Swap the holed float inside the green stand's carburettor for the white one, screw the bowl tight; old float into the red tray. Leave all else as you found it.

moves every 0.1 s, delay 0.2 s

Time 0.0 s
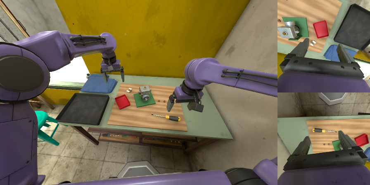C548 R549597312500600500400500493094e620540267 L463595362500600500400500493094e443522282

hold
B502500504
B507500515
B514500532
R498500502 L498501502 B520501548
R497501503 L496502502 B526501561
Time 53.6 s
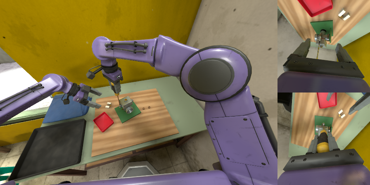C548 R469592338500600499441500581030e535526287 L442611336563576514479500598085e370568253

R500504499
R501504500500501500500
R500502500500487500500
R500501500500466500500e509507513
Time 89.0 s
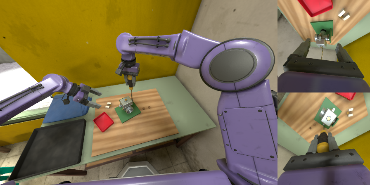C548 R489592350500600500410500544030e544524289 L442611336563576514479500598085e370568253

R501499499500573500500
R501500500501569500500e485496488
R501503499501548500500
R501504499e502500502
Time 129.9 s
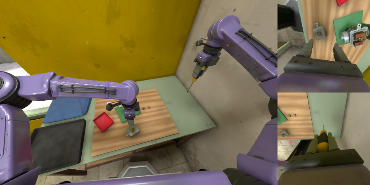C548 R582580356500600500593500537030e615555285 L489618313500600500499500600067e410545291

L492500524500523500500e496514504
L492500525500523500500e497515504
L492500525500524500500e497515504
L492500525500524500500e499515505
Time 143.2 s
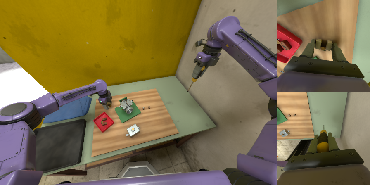C548 R582580356500600500593500537030e615555285 L439654356500600500519500598053e395575289

hold
L500500500500500500497
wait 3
L500495500
L500489500
L500479500
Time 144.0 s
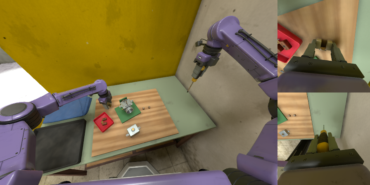C548 R582580356500600500593500537030e615555285 L439654356500600500519500598050e395575289

L500473499
L500468499e497488498
L500468499
L500471500500497500500
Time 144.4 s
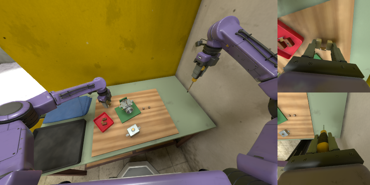C548 R582580355500600500593500537030e615555285 L439649356500600500518500598050e394572288

L500474500500492500500
L502470500500485500500
L504465499500478500500
L508464497500472500500e503481499
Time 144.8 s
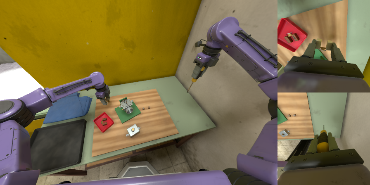C548 R582581356500600500593500537030e615556285 L439638355500600500513500599050e393567287

L511469496500467500500
L513474495499465500500
L514477496499464500500
L516481495500464500500
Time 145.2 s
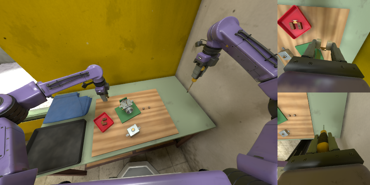C548 R582580356500600500593500537030e615555285 L442625355500600501479499598050e394559287

L519486494500464500500e509483501
L522492492500464500500e511486503
L525496492500464499500e512488504
L526499492500464500500e514487504
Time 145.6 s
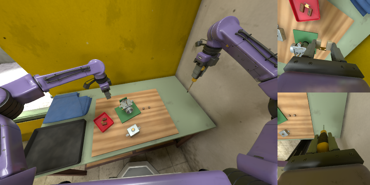C548 R582580356500600500593500537030e615555285 L448619353500600500439500579050e398553287

L527500492500464500500
L526500491500464500500
L526500491500464499500
L526499491500464499500e518485503
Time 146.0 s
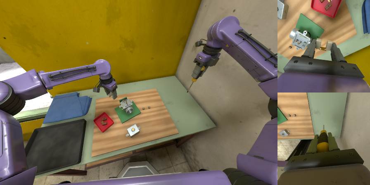C548 R582580355500600500593500537030e615555285 L457619350500600500411500545050e403547289

L526500491500464499500e519486503
L527500491500464500500e520487503
L527500492500464500500
L527499492500464500500
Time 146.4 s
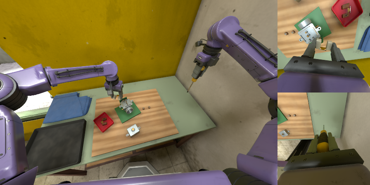C548 R582580356500600500593500537030e615555285 L467619347500600500400500503050e410542289

L525500492500465500500
L521506493500471499500e519491502
L515513494500478499500e514498503
L509513497500488499500e508502504
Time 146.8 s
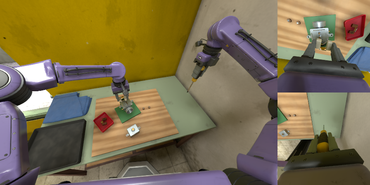C548 R582580356500600500593500537030e615555285 L476619344500600500408500460050e418537290

L504508498500494500500e504502502
hold
hold
L500500500
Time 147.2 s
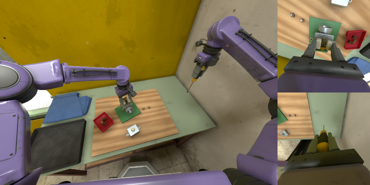C548 R582580355500600500593500537030e615555285 L479623343500600500415500447050e421537291

hold
hold
L499503500
L499506500
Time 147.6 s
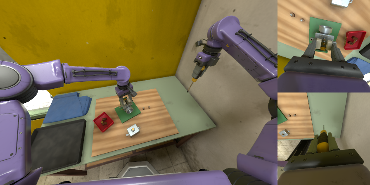C548 R582580356500600500593500537030e615555285 L479623343500600500415500447050e421537291

L499510500
L500512500
L500511500
L500509500
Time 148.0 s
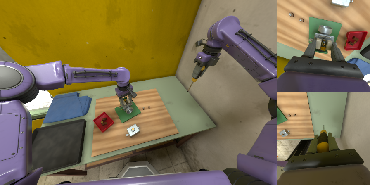C548 R582580356500600500593500537030e615555285 L479626343500600500415500447050e421538292

L500506500
hold
L499502500
hold
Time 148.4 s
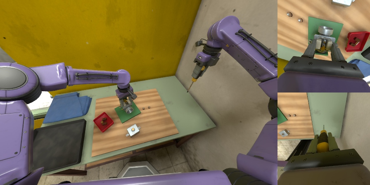C548 R582580356500600500593500537030e615555285 L479628343500600500415500447050e421539292

hold
L499501500500500500513
hold
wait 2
L500496499
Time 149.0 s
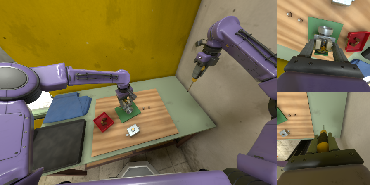C548 R582580355500600500593500537030e615555285 L479628343500600500415500447063e421539292

L500489499
L501479498500502500514
L502471495500505500500e495489492
L504472489500510500500e493490492
